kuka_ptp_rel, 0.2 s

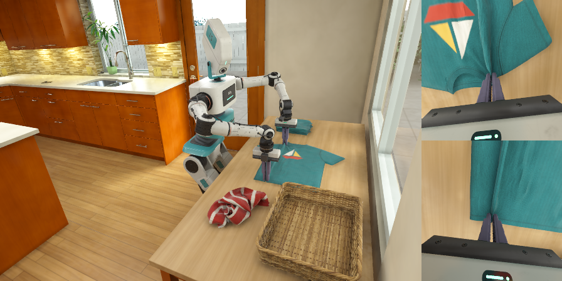R joints 92 58 -106 99 88 -75 -49, 464 -324 795, 1 0 -100, 100 0 1, 6. L joints 96 27 -112 94 -86 70 -26, 472 117 794, 1 -1 -100, -100 1 -1, 4. Torso joints 306. Base. Camera 750 -1447 1558, -42 80 -42, 90 43 -8

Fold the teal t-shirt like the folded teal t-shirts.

R: PTP_REL {A1 0.93, A2 0.42, A3 0.56, A4 0.68, A5 0.44, A6 -1.24, A7 0.12}
R: GRIP(7.3)
L: PTP_REL {A1 0.83, A2 0.27, A3 0.50, A4 0.50, A5 0.56, A6 0.78, A7 0.06}
L: GRIP(0.0)
